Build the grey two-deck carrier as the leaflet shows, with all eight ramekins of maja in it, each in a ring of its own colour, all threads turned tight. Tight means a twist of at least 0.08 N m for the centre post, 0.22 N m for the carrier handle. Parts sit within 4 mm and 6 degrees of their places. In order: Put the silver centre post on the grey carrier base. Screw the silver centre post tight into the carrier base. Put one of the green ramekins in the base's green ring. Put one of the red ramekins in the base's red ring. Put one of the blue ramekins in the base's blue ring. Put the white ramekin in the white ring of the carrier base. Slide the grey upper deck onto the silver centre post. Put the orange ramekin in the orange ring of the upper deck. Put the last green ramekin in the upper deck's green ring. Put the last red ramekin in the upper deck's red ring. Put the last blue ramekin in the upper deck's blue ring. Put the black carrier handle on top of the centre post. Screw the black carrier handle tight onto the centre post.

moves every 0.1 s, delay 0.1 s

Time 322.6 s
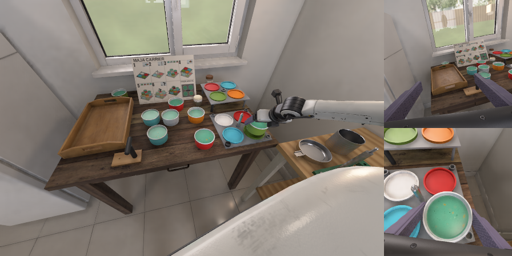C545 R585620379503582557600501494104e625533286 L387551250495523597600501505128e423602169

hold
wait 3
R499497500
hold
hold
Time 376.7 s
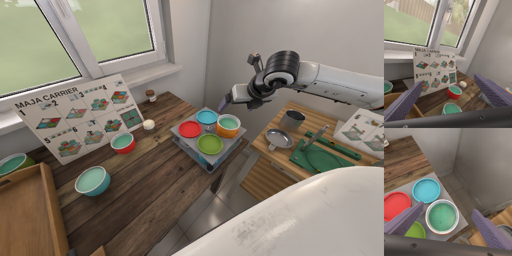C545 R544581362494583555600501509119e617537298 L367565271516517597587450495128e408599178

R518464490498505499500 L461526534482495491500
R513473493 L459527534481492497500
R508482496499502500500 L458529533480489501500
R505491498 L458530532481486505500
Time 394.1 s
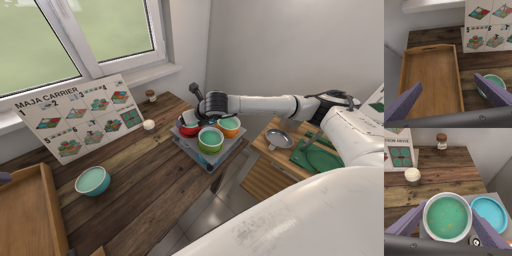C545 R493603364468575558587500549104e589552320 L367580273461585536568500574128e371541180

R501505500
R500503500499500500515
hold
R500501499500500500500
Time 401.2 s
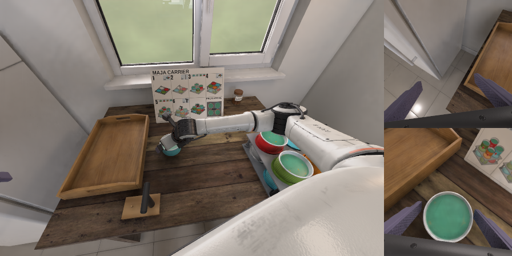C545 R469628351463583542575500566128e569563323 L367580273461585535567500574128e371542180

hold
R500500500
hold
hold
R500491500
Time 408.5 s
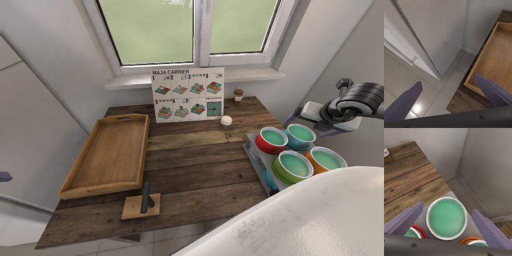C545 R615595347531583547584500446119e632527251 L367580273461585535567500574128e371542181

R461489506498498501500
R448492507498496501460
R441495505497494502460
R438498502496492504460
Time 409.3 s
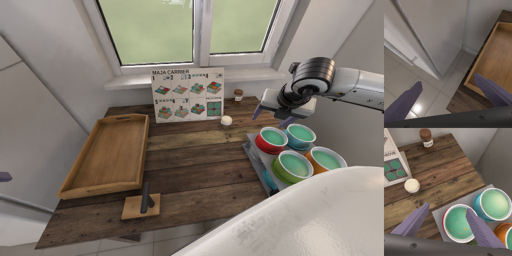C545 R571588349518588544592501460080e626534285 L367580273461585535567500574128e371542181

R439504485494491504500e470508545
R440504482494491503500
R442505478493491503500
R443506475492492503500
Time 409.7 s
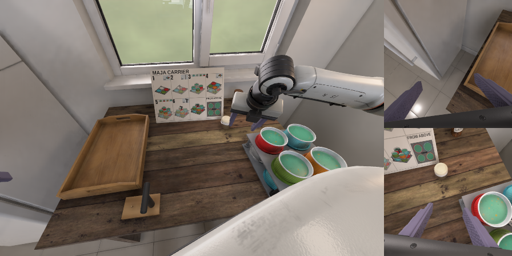C545 R544590342508592538596503473063e612538305 L367580273461585535567500574128e371542181

R444506472493492502500
R445507469493492501500e452505531
R447507466492492501500e451496526
R449507465492492501500e452495521 Le499502499
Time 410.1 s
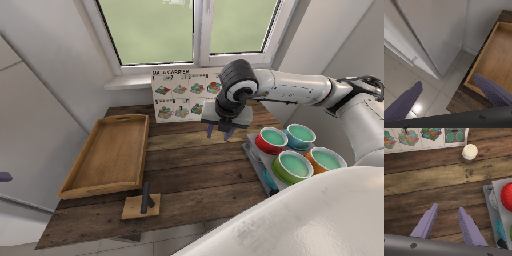C545 R519593329502596527599502485050e591542321 L367580273461585535567500574128e371542180

R450507463492492501500e448496517
R450507462492492501500e447493513 Le500502501
R451507462492492500500e447496509
R452508462491492500500e445504503
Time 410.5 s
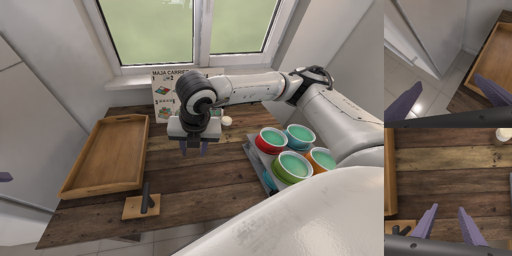C545 R496596313499599516600502497050e567539329 L367580273461585535567500574128e371542180

R451508462492493500500
R452508462493494500500
R455508464494495500500
R460509469496496500500
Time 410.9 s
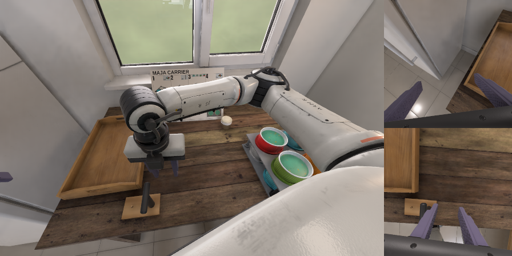C545 R475599296500600504600500508050e541541328 L367580273461585535567500574128e371542181

R469510477
R480509485
R490505494
hold
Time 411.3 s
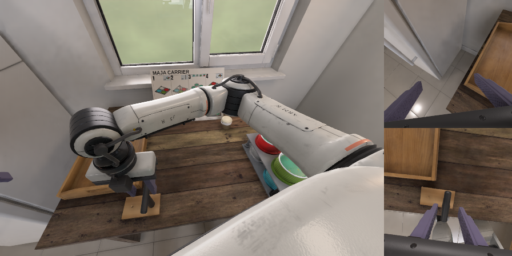C545 R461603285501600500599499511050e525543323 L367580273461585535567500574128e371542181

hold
hold
R500500500
hold
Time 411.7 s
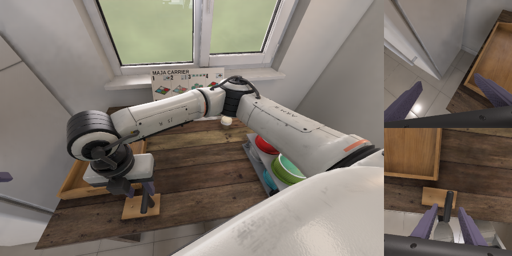C545 R460604284500600500599500511050e524544323 L367580273461585535567500574128e371542180

R501505499
R501515499499500499500
R501523499
R500526499
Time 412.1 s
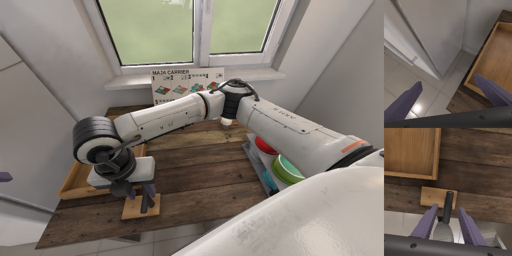C545 R460608284501600499599499511050e524545323 L367580273461585535567500574128e371542180

R500525499
R500522500
R500515500
hold
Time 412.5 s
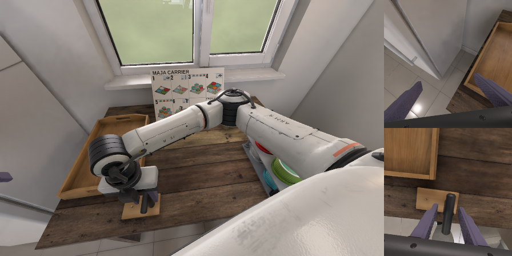C545 R460619284501600499599499511050e525551322 L367580273461585535567500574128e371542180

R500501501
R500500500500499500462
hold
hold
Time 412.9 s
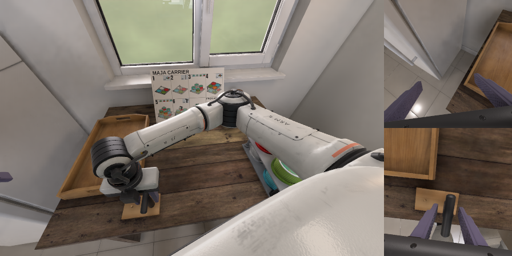C545 R460619284501600499599499512050e525552322 L367580273461585535567500574128e371542180

hold
hold
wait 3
R500489500
R501478501
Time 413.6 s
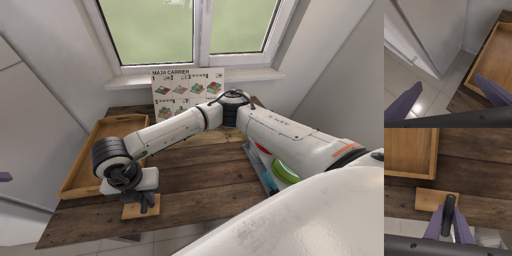C545 R460619284501600500599499512023e525552322 L367580273461585535567500574128e371542180

R509475504
R519477508500498500500
R534478514500494500500
R546478519500490500500
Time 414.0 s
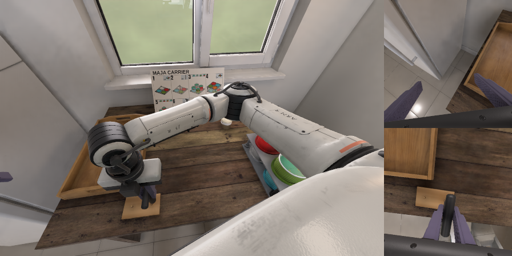C545 R465609286500600500599500513023e529547324 L367580273461585535567500574128e371542180

R552480522500486499500
R554481523499482499500
R555481523499480499500
R555482523500480499500
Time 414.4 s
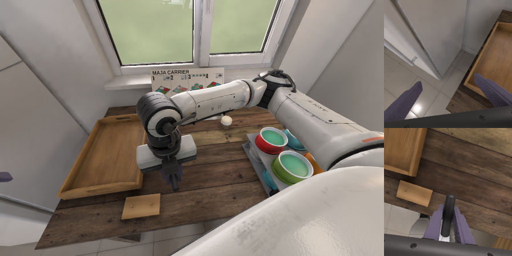C545 R486600295499600500594501534023e553542329 L367580273461585535567500574128e371542180

R555483523500480499500
R556483523500480498500
R557483522500480498500
R557484521500480499500
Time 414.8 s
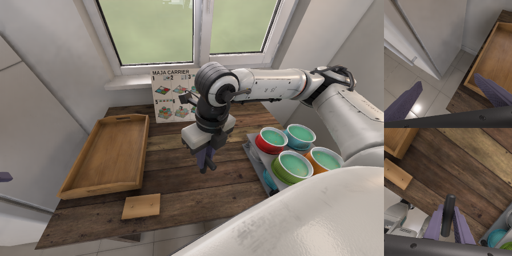C545 R511592306500600500580500561023e583538325 L367580273461585535567500574128e371542180

R557484519500480499500
R558485518499479499500
R559485517499479499500
R559486515500480499500
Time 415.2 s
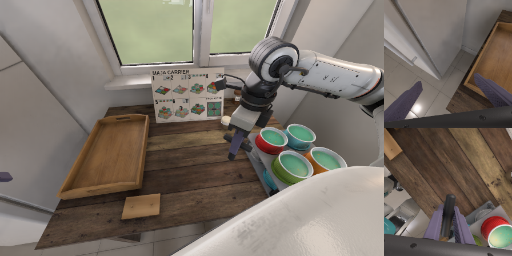C545 R536585314500600500557500582023e609536308 L367580273461585535567500574128e371542180

R560487513500480499500
R560488512500480499500
R561491511500480500500e523499453
R561494510500481499500
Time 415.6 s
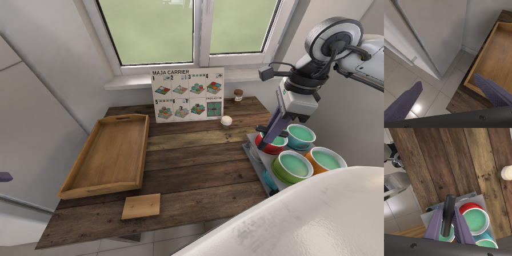C545 R563579320500600500529500596023e625533285 L367580273461585535567500574128e371542180

R561498510500482499500
R559504509500483499500
R549514507500487499500
R537522505500492499500
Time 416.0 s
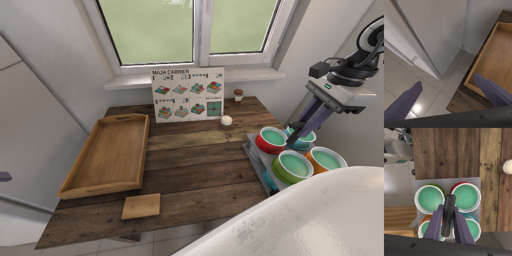C545 R589578325499600499501501600023e631533267 L367580273461585535567500574128e371542180

R522524503500496499500
R510522501e501503493
R503513501e501504496
hold
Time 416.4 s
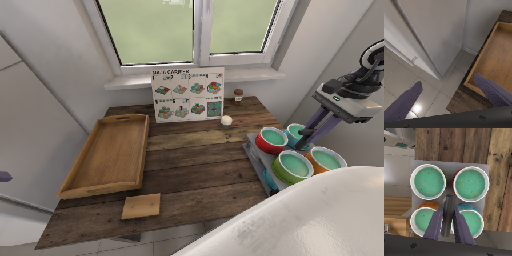C545 R600588326500600499493501600023e632533260 L367580273461585535567500574128e371542181

hold
R500500500
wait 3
R500501500
hold
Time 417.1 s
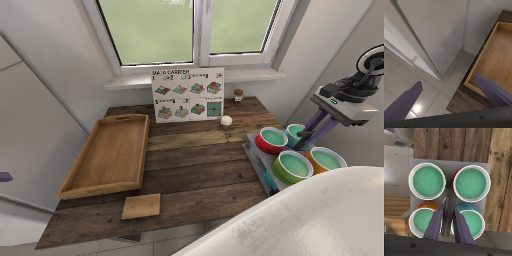C545 R601589326500600499493501600023e632533260 L367580273461585535567500574128e371542180

R500500500
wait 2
R500506499501499500500
R501512498
R501511499
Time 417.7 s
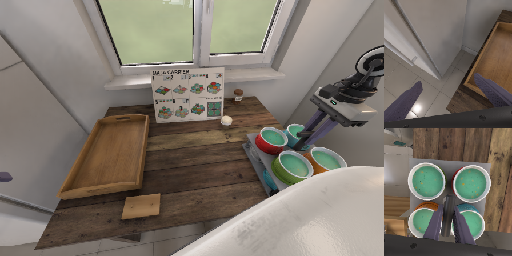C545 R601591326500600500493500600023e633533259 L367580273461585535567500574128e371542180

R501508500
R500507500
R500506500
hold
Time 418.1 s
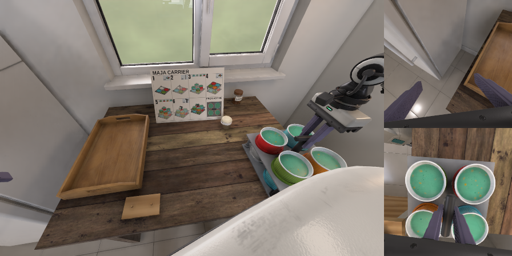C545 R601595326500600500492500600023e633533258 L367580273461585535567500574128e371542180

hold
hold
R499501499500522501500
R499501499500544501500
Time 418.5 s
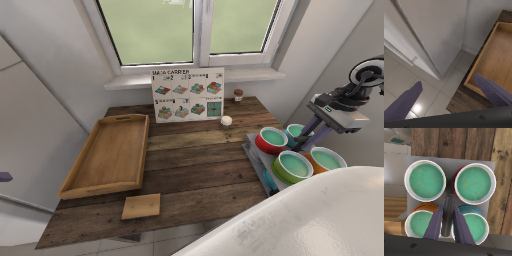C545 R601595326500600500497500600023e633533258 L367580273461585535567500574128e371542181

R499501500500551500500e501501498
R499501500500551500500
R499501500501552501500
R499501499501552500500e500500498
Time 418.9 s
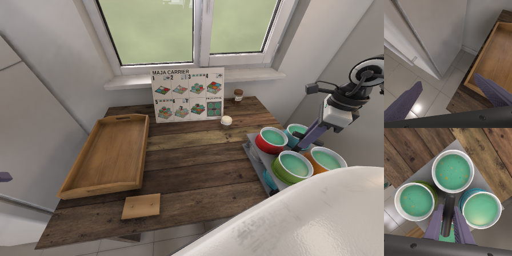C545 R601595326500600500568500574023e633532258 L367580273461585535567500574128e371542181

R499501500500552500500
R499500500500552500500
R499500499501551500500e500501499
R499500499501550500500
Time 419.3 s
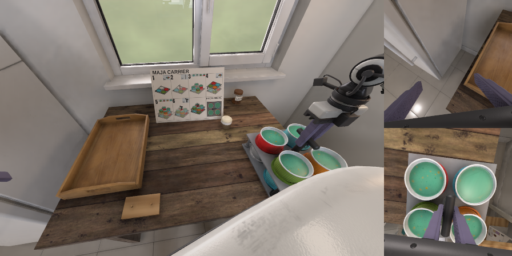C545 R601595326500600500600500503023e632531258 L367580273461585535567500574128e371542181

R499500500500542500500
R499500500500531500511
R499500499500517500500
hold
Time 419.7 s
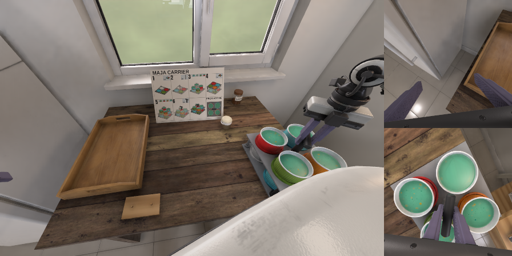C545 R601595326500600500586500449023e633531258 L367580273461585535567500574128e371542181

hold
R499500500500500500500
hold
hold
hold
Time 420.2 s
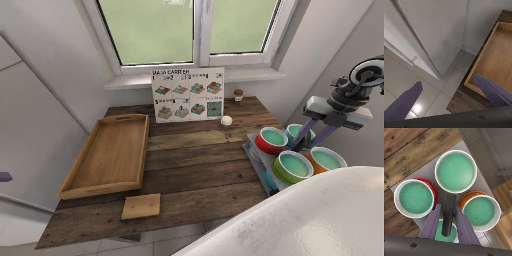C545 R601596326500600500585500447034e633531258 L367580273461585535567500574128e371542180

R500488500
R500476500500500500466
R499470501e500503505
R497470503e500505509
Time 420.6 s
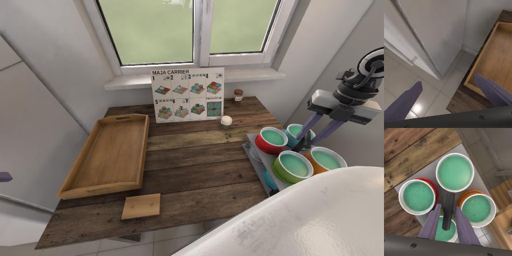C545 R601589326500600500585500447034e633531258 L367580273461585535567500574128e371542181

R489480508
R482494512
R482505512
R486512509
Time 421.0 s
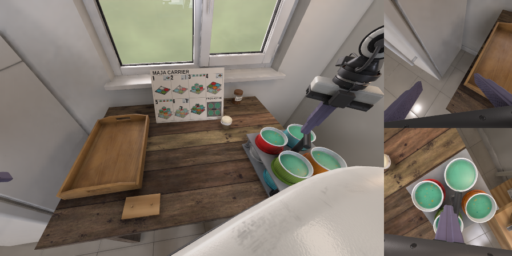C545 R595582330500600500585500447000e632532265 L367580273461585535567500574128e371542180

R492517504
R498518502
R507512507501498500500
R515504512501495500500
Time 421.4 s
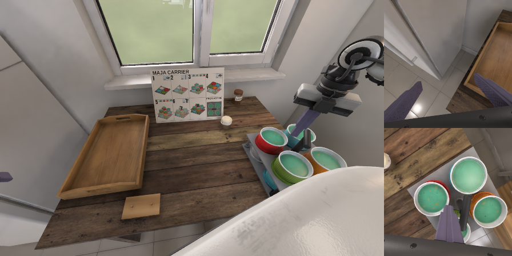C545 R593589332500600500585500448000e631532268 L367580273461585535567500574128e371542181

R523500510500492500500
R530500504500491500500
R531500492500491500500e504501479
R529500481500491500500
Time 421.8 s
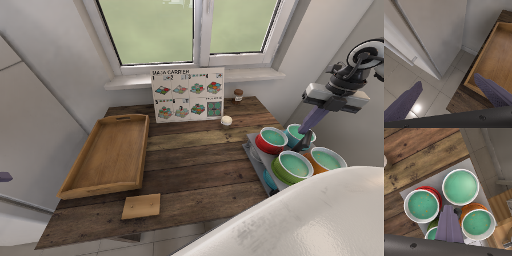C545 R604589335500600500591500458000e631531267 L367580273461585535567500574128e371542180

R518500473500490500500
R505500468500490499500
R492500468500491499500
R481500473500491500500e499502482
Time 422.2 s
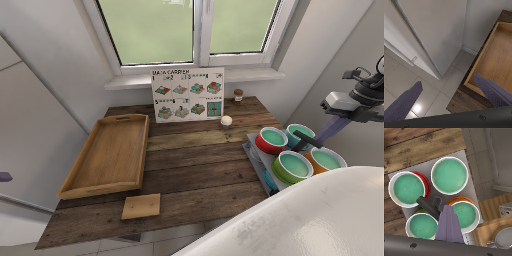C545 R609589323500600501596500473000e633531253 L367580273461585535567500574128e371542180

R472500484499490500500e500503498
R467500496499491500500e501502512
R467500510499491501500
R474501521500490501500
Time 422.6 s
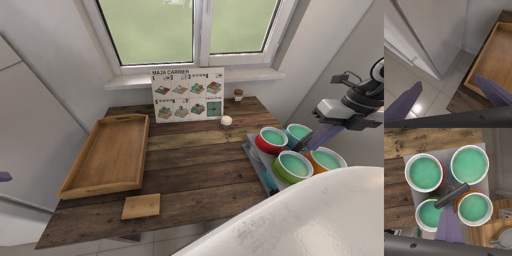C545 R597589318501600501599499487000e633531250 L367580273461585535567500574128e371542181

R485501529500490501500
R497500533500491500500
R511500531500491500500
R522500525500491500500
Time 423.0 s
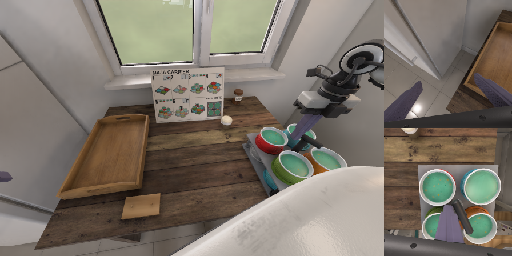C545 R592589330500600500600500502000e632532266 L367580273461585535567500574128e371542181

R530500513501491500500
R533500502501490500500e503501486
R531500488501490500500e504500475
R524500477501491500500e504500468
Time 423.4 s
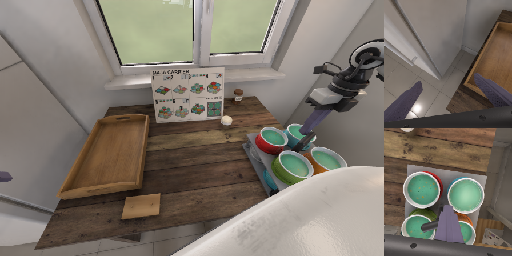C545 R605590334499600500599501517000e632532266 L367580273461585535567500574128e371542180

R512500469500491499500
R500500467500491499500
R487501470500490500500
R476501477499490500500
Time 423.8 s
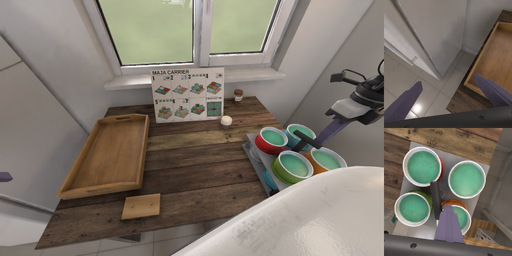C545 R609590321500600501595499531000e633532251 L367580273461585535567500574128e371542180

R469500489499491500500
R467500502499491500500
R471500515499490501500e500504532
R478500525500490501500e498505537
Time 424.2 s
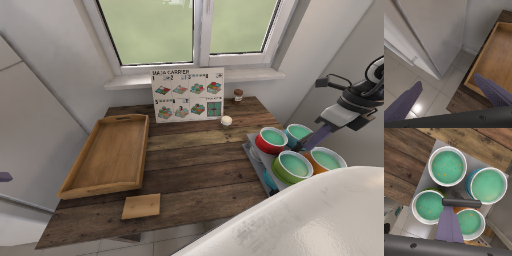C545 R596590318501600500590499545000e633531252 L367580273461585535567500574128e371542181

R490500531500491501500e497504534
R502500533500491500500
R516500529500491500500
R526501521501491500500
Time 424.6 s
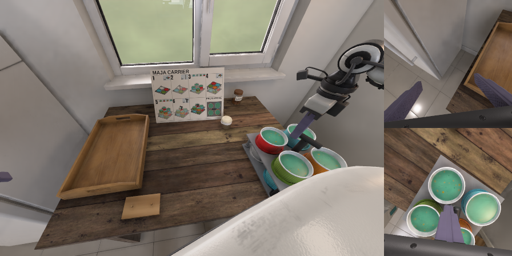C545 R593590332500600500582500557000e631533267 L367580273461585535567500574128e371542181

R532501508501490500500
R533500495501490500500
R528500483501491500500
R520500473500491499500
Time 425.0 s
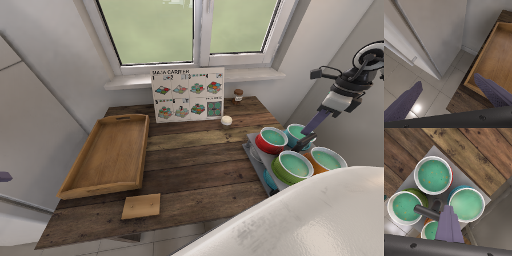C545 R607590333499600500573500569000e632532264 L367580273461585535567500574128e371542180

R507500468500490499500e502501467
R494500468500490500500e500503472
R482500473500491500500e499502482
R473500481499491500500
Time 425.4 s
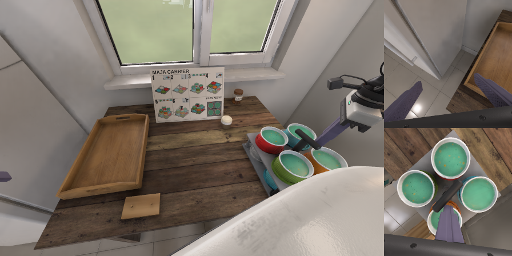C545 R608589320500600501562499579000e633531250 L367579273461585535567500574128e371542181

R468500495499491500500
R468501507499491500500
R473501519500490501500
R482500528500490501500
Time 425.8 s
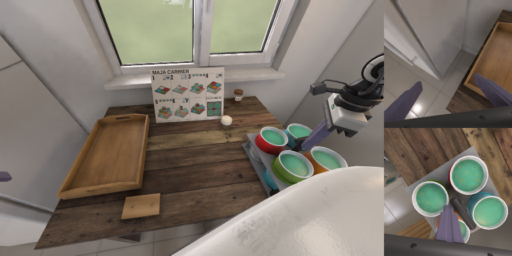C545 R595590319501600500550499587000e633531253 L367580273461585535567500574128e371542181

R496500533500491500500
R508500533500491500500
R520500525500490500500
R529500515500490500500
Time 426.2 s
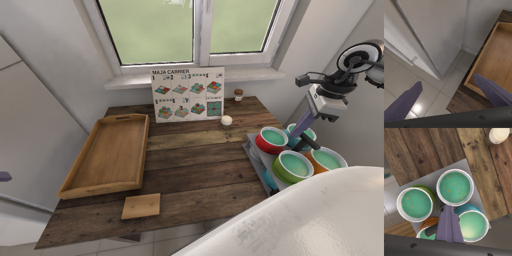C545 R594590333500600500536500593000e631532267 L367580273461585535567500574128e371542181

R533500503501491500500e503502487
R532500491501491500500
R525500478501491500500
R515501470500491499500
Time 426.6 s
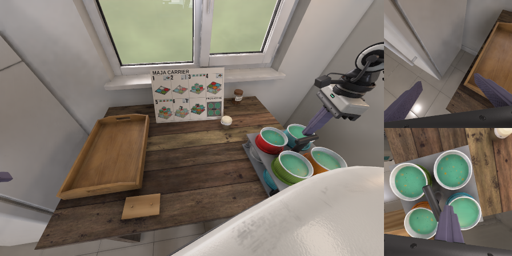C545 R608590332499600500522500598000e632533263 L367580273461585535567500574128e371542180

R502501467500490499500
R489500469499490500500
R477500477499491500500e500503487
R470500486500491500500e500505499
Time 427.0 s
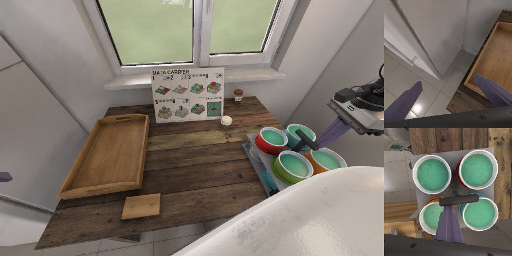C545 R607590319500600501507499600000e633531249 L367580273461585535567500574128e371542181

R470500497500492500500
R474500506499493500500
R482501509499494500500
R489499509500496501500
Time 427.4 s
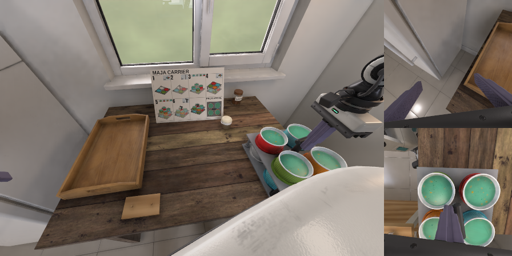C545 R595590318501600500495500600000e633532253 L367580273461585535567500574128e371542181

R496491504500498501500
R501484500500499500540
R501484499500500500540
R501487499500501500540
